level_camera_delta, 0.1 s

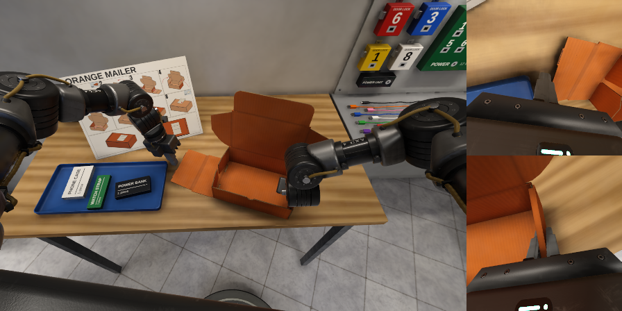R 201 657 365, 17 84 51, 95 -1 -30, 9. L -218 671 485, 24 97 -8, 92 -25 -29, 0. Base. Head 7 53. Camera 697, 0 79 61, 100 0 0

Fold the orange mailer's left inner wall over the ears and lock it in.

R501502501501500499491 L505510498499500496501 B500500500
